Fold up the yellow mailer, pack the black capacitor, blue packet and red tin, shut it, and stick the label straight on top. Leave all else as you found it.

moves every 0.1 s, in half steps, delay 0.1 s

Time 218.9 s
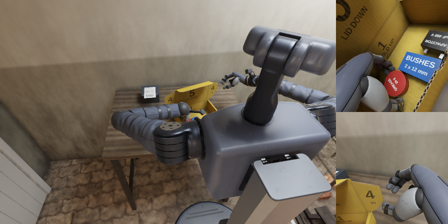C543 R579670488425566509497483598027t515526624i524568625m507568626r490540566l478539559e671641401 L521712455501600501482501402058t514489623i523414625m506417625r490460564l478461558e446643396

R501520544488514528500
R500514530492510518500
hold
hold
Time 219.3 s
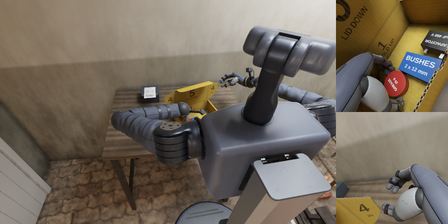C543 R579672495416553511507490599027t515526624i524568625m507568626r490540566l478539559e667645403 L521712455501600501482501402058t514489623i523415625m506417625r490460564l478461558e446643396

hold
hold
hold
R481504494
R462504486m500499499
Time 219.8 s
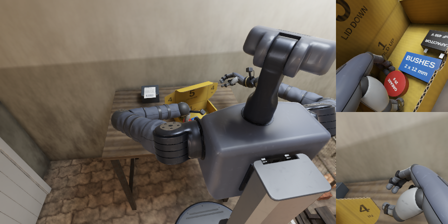C543 R579672495416554511507490599027t515526624i524568625m507568626r490540566l478539559e667645403 L521712455501600501482501402058t514489623i523414625m506417625r490460564l478461558e446643396

R455504483t500504500i500498500m500497499r500500499
R460502487t500501500i500499500m500499500
R463502491t500504500i500498500m500498500
R466502492t500499500i500500501m500501500
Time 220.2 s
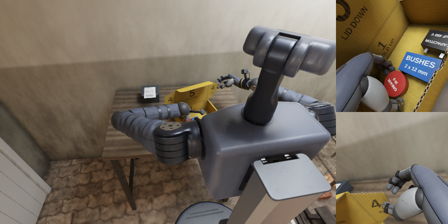C543 R572673491416554511507490599023t515528624i524566625m507566625r490540566l478539559e664651403 L521712455501600501482501402058t514489623i523414625m506417625r490460564l478461558e446643396

R478502495i500500501
Ri500501500
Ri500500499
Rt500503500i500493499m500496500
